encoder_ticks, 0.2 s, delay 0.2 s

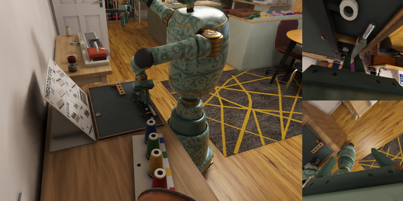R joints 156 75 -122 115 -118 137 -172, 360 -385 335, 0 0 -100, -34 -94 0, 110. L joints 93 4 -121 102 137 -131 63, 340 140 29, -5 70 -71, -100 -8 0, 11. Torso joints 327. Base. Camera 581 1083 666, -23 -81 -54, -96 26 1
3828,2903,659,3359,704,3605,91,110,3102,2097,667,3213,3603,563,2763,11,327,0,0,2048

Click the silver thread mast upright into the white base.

3828,2901,660,3359,706,3605,93,110,3187,2178,706,3292,3659,553,2758,0,326,0,0,2048
